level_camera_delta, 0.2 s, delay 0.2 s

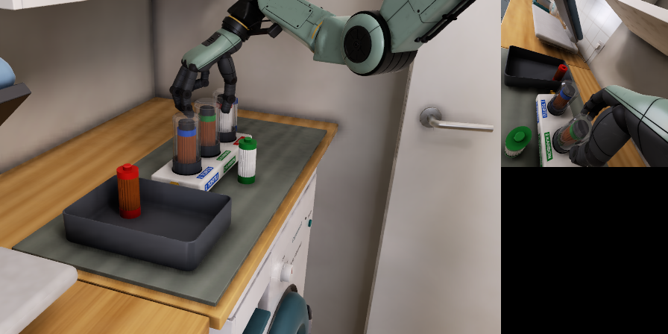R -79 324 1037, 0 100 0, -91 0 -42, 65, tips 19 14 148, 30 98 149, 9 98 150, -14 50 74. Camera 474, 2 41 91, 100 -4 0

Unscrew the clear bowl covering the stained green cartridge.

R500500498500572500498t500501500i500499500m500499500r500498505
